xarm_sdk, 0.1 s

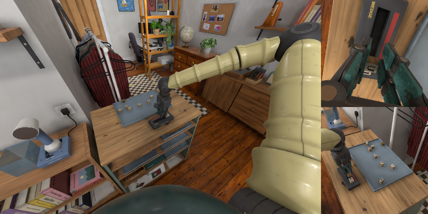R 655 -175 82, 9 4 -99, 94 33 10, 21. Camera 132 -22 612, 73 -20 -66, -26 -97 0
arm.set_servo_cartesian([654.7, -175.3, 81.7, 174.0, -0.6, 109.4])
arm.set_gripper_position(157)

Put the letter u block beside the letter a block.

arm.set_servo_cartesian([654.2, -174.4, 70.4, 173.9, -1.7, 108.9])
arm.set_gripper_position(0)
